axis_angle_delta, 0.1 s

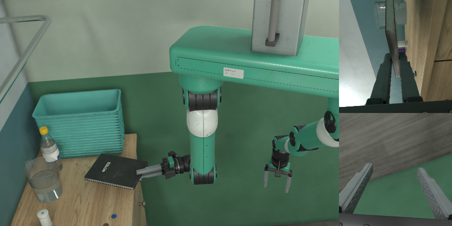R 336 -13 672, 0 0 -100, 0 100 0, 80. L 25 471 862, -63 78 0, 1 0 -100, 13. Base. Camera -865 -127 1858, 74 37 -56, 41 -91 -6

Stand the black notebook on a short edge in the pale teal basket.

right position: 0.0 0.0 0.0
left position: -0.1 0.7 7.1; rotation: 0.09 0.04 0.99 7.0; gripper: 0.0
base: 0.0 0.0 0.0
